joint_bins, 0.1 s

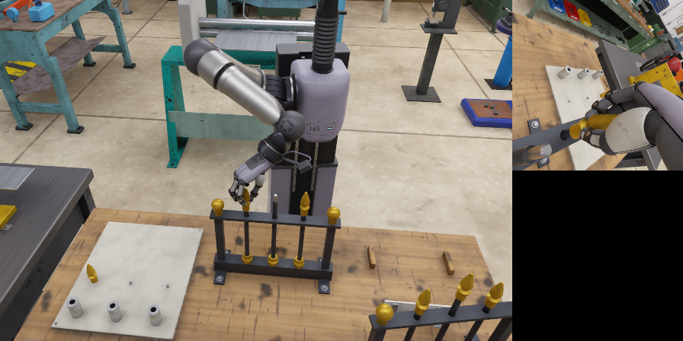R joints 150 44 37 118 90 93 -58, 446 -242 250, -1 -7 -100, 37 -93 7, 9, tips 13 34 104, 20 55 104, 3 57 104, -8 34 56. Torso joints 828. Base. Camera 1177 -276 906, -79 6 -61, 7 100 0

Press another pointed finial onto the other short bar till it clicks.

128 128 128 128 128 128 128 0 128 124 129 128 129 128 128 129 129 128 128 128 128 128 128 128
